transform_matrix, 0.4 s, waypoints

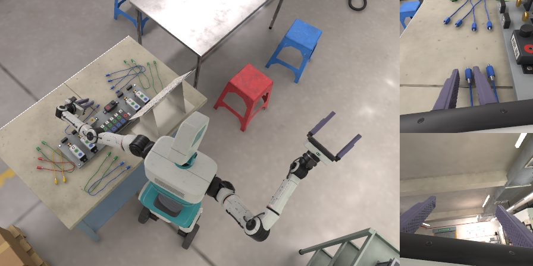R 382 -535 861, 74 -25 63, -13 -96 -23, 128. L 269 795 25, 79 -5 -61, -6 -100 0, 30. Base. Camera -487 -209 1995, 43 12 -90, 47 -87 10
right matrix: -0.661 -0.132 0.738 0.382 -0.091 -0.963 -0.253 -0.535 0.745 -0.234 0.625 0.861; gripper: 0.128
left matrix: 0.614 -0.064 0.787 0.269 -0.038 -0.998 -0.051 0.795 0.789 0.002 -0.615 0.025; gripper: 0.030
base: 0.000 0.000 0.000

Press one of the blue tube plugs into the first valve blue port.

left matrix: 0.614 -0.064 0.787 0.269 -0.038 -0.998 -0.051 0.796 0.788 0.001 -0.615 0.010
